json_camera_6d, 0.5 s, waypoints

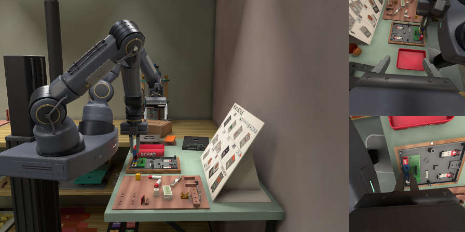R -169 146 1199, -1 98 19, 100 1 0, 13. L -94 13 1404, 2 83 -56, -100 0 -3, 90. Base. Camera 443, 1 -98 -19
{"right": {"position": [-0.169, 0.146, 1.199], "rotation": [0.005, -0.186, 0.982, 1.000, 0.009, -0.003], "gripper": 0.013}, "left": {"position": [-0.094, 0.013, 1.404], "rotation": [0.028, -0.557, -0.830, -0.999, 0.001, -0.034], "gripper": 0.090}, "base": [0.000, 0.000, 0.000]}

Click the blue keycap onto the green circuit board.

{"right": {"position": [-0.169, 0.159, 1.209], "rotation": [-0.018, -0.195, 0.981, 1.000, 0.003, 0.019], "gripper": 0.000}, "left": {"position": [-0.095, 0.013, 1.402], "rotation": [0.028, -0.557, -0.830, -0.999, 0.001, -0.034], "gripper": 0.090}, "base": [-0.001, 0.000, 0.001]}
